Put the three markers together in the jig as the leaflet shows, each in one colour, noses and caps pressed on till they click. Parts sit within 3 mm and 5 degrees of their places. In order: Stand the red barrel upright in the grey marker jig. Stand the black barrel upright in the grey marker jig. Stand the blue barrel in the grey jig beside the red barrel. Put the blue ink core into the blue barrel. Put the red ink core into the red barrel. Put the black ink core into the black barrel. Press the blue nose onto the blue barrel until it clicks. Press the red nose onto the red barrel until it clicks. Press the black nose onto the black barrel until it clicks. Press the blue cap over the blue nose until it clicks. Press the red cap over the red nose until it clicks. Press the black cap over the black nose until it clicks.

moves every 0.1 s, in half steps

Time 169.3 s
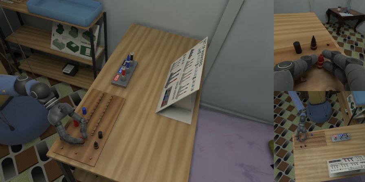C549 R455710359566555449439500421011t500485676i515515678m485521678e284673400

Rt500501500i500499500
R499498503t500504498i500497498m500496499
Rt500508496i500494497m500493498
Rt500510495i500492496m500492497
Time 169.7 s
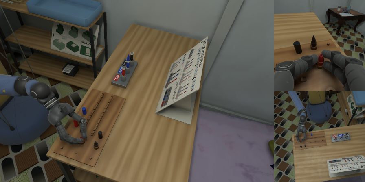C549 R455710359566555449439500421008t500486676i515514678m485520678e284673400

Ri500492497
Rt500510496i500492497m500492498
Rm500493498
R499494503i500492497
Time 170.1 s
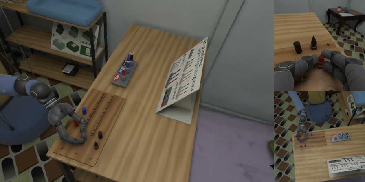C549 R455710359566555449439500421007t500487676i515513677m485519677e284673400

R499488503t500511495m500492497
R498480501t500510496m500492498
R498470501t500507498i500495499m500495499
R502462510
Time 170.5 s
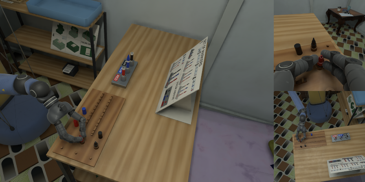C549 R455707359566556450439500421003t500489675i515511676m485519677e284673399

R509456524m500494498e516498496
R520458548501496502500t500506498m500492498e526498501
R532458569501492502500e533500509
R539464586501488502500e539502518
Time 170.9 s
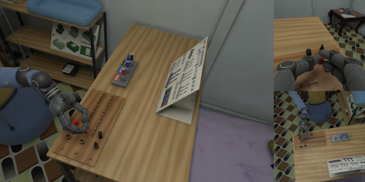C549 R459698368567556452442500419003t500489676i515510677m485519678e288673400

R541466591501486502500e539502519
R540468596501484504500e540502521
R540468594501484504500e541500523
R542468593501484504500e539500524
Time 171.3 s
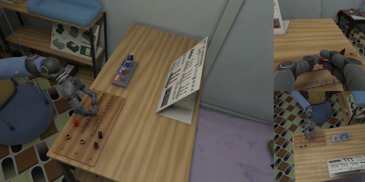C549 R468692388571558459451499413003t500489676i515510677m485519678e297674404

R542470595501482504500e540500526
R543470593501482502500e538500528
R541470591503482501500i500497499m500491497e535500532
R542470593503480501500e536500533
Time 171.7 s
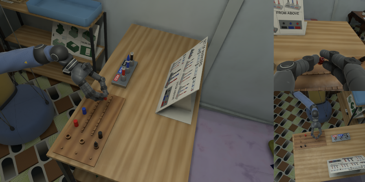C549 R477686408574560469462499407003t500489676i515510677m485519678e305673410

R541468591501480502500t500507497i500496499e539500536
R540470594501482502500t500509496i500496499m500490496e541498540
R542470593503482501500t500507497i500498500m500491497e541496542
R542470593503482501500e542496544
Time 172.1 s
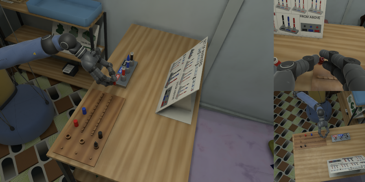C549 R487680428576561480475500403002t500489676i515509677m485519678e314672417

R541470591502484499500t500507497i500498499e543494546
R540470596502484499500t500506497i500498499e545492547
R540474594500486500500
R535482583500488500500
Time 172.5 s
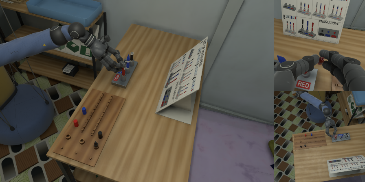C549 R496675447578561489486500401002t500489676i515509677m485519678e324671425

R530492568502490499500
R519504544
R507510523500498500500i500499500e508498510
R500510506e502500499
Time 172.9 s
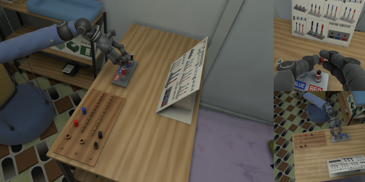C549 R500676457578562492490501401002t500489676i515509677m485519678e328670431

hold
hold
R499498503
hold
R495500504496500508500
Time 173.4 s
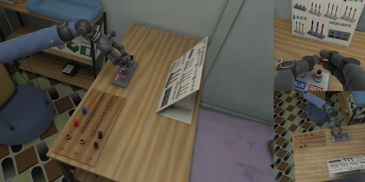C549 R501677457578562492490501401002t500489675i515509677m485519678e328670430

R490504508490500519500
R490506508488500526500t500507497i500497499m500490496
R490508508490500525500t500509497m500489496
R491510510491500521500t500510496i500496498m500488495
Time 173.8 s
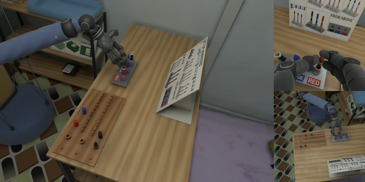C549 R499679458568572488491492401002t500489676i515509677m485518678e336666426

R493508509493500515500
R496510506495500510500t500508497i500497499
R497512503t500506497i500499500m500490496
R498512501
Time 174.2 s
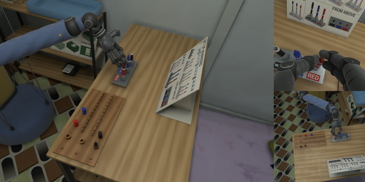C549 R498682459563577485491488401001t500489676i515508677m485518678e340663424

R498512501
R499510503i500499500
R499508503
R499504503
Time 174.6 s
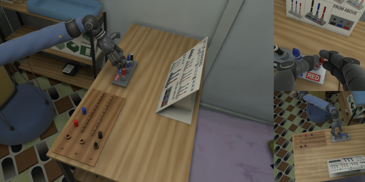C549 R498684459563577485491488401002t500489676i515509677m485518678e339664425

hold
Rt500507497i500498499
Rt500508497i500497499m500488496
Rm500489496
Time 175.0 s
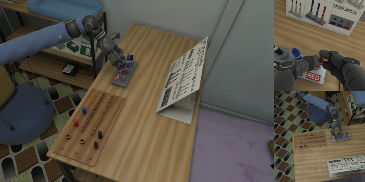C549 R498684459563577485491488401001t500489676i515508677m485518678e339664425

R499498503t500504499i500499500m500495499
R499496503t500499500i500501500m500501500
Rt500498500i500502500m500502500
R499500503t500497500i500504500m500503500
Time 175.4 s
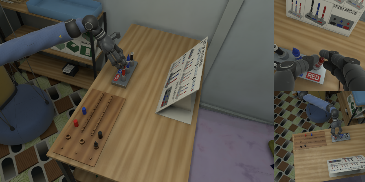C549 R498684459562577485491488401004t500488676i515509677m485520678e339664425

R498502501504494492500t500496500i500505500m500504500
R495500498508486482500t500487500i500515500m500510500e435536542
R492500497510482475500t500485500i500518500m500513499
R491500493511482472500t500494501i500506501m500501500
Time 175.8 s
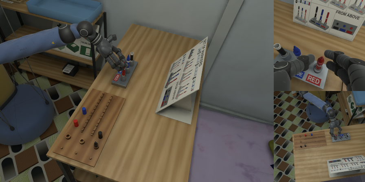C549 R497685458572569496500494400029t500475676i515524677m485530678e329670432

R492502495512480474500t500503501i500497501m500496501
R494502496512480474500t500504501i500496501m500496501
R495502498509486479500t500505500i500495500m500495500
Rt500506500i500494500m500494500
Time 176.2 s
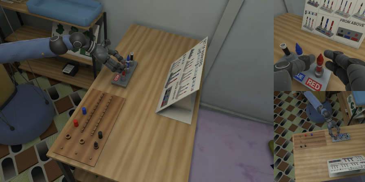C549 R496685458581557509511501401020t500480677i515519678m485525678e316675441

hold
Rt500506500i500494500m500494500
Rt500506500i500494500m500494500
Rt500501499i500499499m500494499
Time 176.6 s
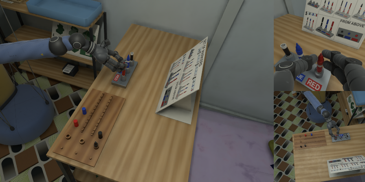C549 R496685458582557510511501401010t500485678i515514679m485520679e316675441

Rt500504498i500496498m500497498
Rt500509495i500493496m500494497
Rt500514494i500491496m500492496
Rt500512495i500492497m500492497
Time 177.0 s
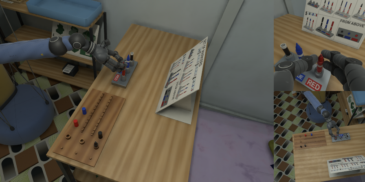C549 R496685458582557510511501401007t500486676i515513677m485519678e316675441

Rm500491497
hold
Rm500490497
R501498502501500504500
R501500504504500509500t500512495i500492497
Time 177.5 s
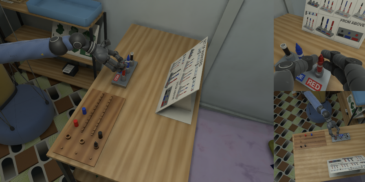C549 R497685457581558510511502401007t500486676i515513677m485519678e316675441

R501506504504500509500
R500510504
R499510503m500489496
hold
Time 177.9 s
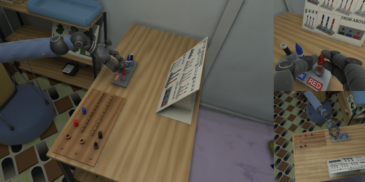C549 R497686458579560511511503401007t500486676i515513677m485519678e318674443

hold
R499502503
R501494502
R501484502
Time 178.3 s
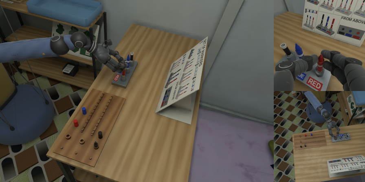C549 R497686458579561511511503401007t500486676i515513677m485519678e318674443

R499478503
R499482503
R499490503
hold
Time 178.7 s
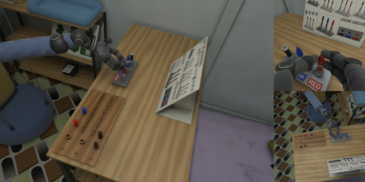C549 R497683458579561511511503401007t500486676i515513677m485519678e319674444

hold
R499508503
R499516503t500509496i500494498m500492497
R499512503t500503499i500498499m500497499
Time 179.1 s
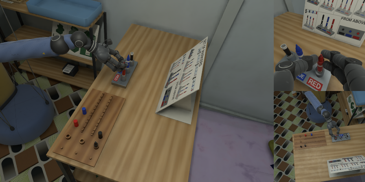C549 R497685458579561511511503401007t500486676i515513678m485519678e319674444

R499504503t500499500i500501500m500501500
Rt500498500i500502500m500502500
Rt500497500i500503500m500503500
Rt500496500i500504500m500504500
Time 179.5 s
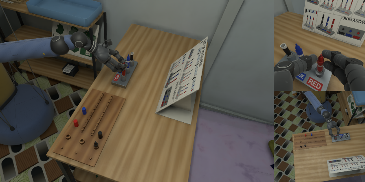C549 R497686458579561511511503401013t500483676i515515678m485522678e318674444

Rt500488500i500511500m500509500
Rt500490500m500506500
Rm500502500
Rm500498500
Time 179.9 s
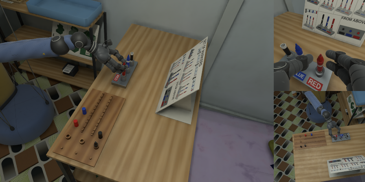C549 R497686458579561511511503401031t500473676i515525678m485528678e318674444

R499488503
R499474503
R495456493e509496495
R490442480500502500500
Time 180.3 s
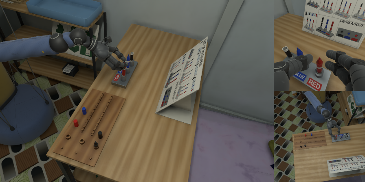C549 R496680456579561510511503401030t500473676i515526678m485526678e319674443

R484448451500504500500
R476464424499506498500
R468488405499508498500e477508479
R467504401499508498500e473508474
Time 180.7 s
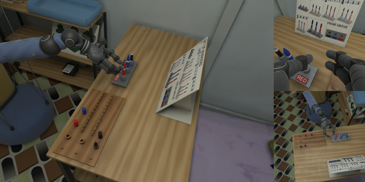C549 R491674439580560507506503400030t500473676i515526678m485526678e316674441

R466510399499508498500e471508475
R466512399499508498500
R467514401497508499500
R467514401497506499500e477504472
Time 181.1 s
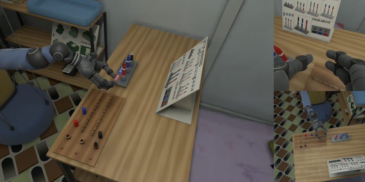C549 R485677417581559502501502400030t500473676i515526678m485526678e310676437

R469514401497504499500e482502468
R468512399e485502467
R467514401499498498500e491500465
R466514399499496496500e493498458
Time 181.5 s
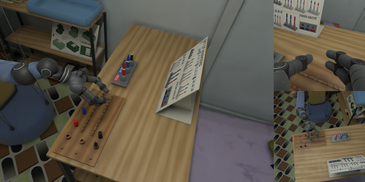C549 R478681395582558501501502400030t500473676i515526678m485526678e307676430

R468514399497494499500e497494448
R469512401497492499500e501492440
R468512399499490498500e502488431
R468516399499490498500e502486425
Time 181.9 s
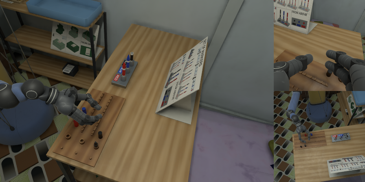C549 R471684373582556506506500400030t500473676i515526678m485526678e305675418

R469520401499490498500
R472528404500490500500
R482534423500492500500
R494542449
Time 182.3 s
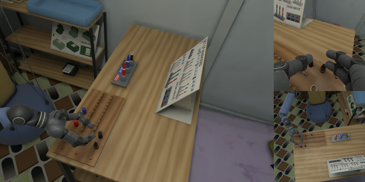C549 R467692355582556511513500401030t500473676i515526678m485526678e305672403

R500538477498498501500
R504526494
R503512501
hold
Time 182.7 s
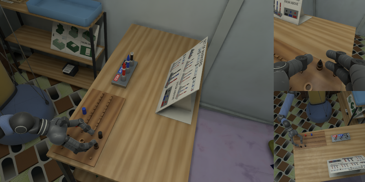C549 R467697352582556511514500401030t500473676i515526678m485526678e305671401

hold
hold
R505520502
R511540502
R514544503
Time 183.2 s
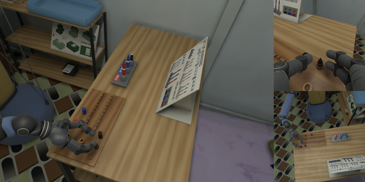C549 R469702352582556511514500401030t500473676i515526678m485526678e305671402

R510536503t500504500i500497500m500496500
R506524504t500505500i500496500m500495500
R503514503i500496500
R503508503t500505500i500496500m500495500
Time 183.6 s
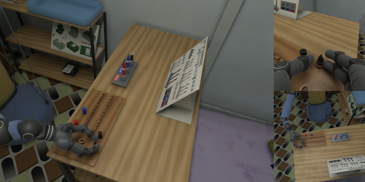C549 R471709353582556511514500401023t500477676i515523678m485522678e306671402

R501502502t500505500i500496500m500495500
Ri500496500m500495500
Rt500505500i500496500m500501500
Rt500504500i500496500
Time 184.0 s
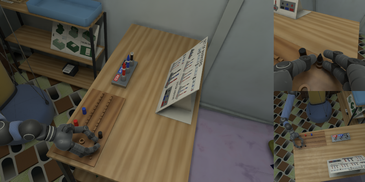C549 R471709352582556511513500401014t500482676i515518678m485519678e306671402

Rt500505500i500496500
Rt500505500i500496500
Rt500499500i500496500
Rt500502499i500498499m500497499
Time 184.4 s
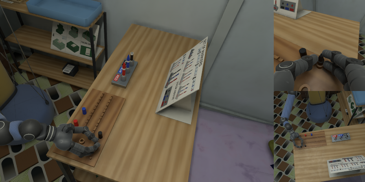C549 R471709353582556511513500401010t500485677i515515678m485521678e306671403

Rt500507497i500495498m500493498
Rt500513495i500493497m500490497
Rt500513495i500492497
Rt500512495m500491497
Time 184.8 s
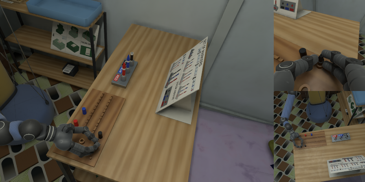C549 R471709353582556511513500401007t500487676i515514678m485519678e307671403

Ri500491497m500490497
hold
Ri500492497
R499492503
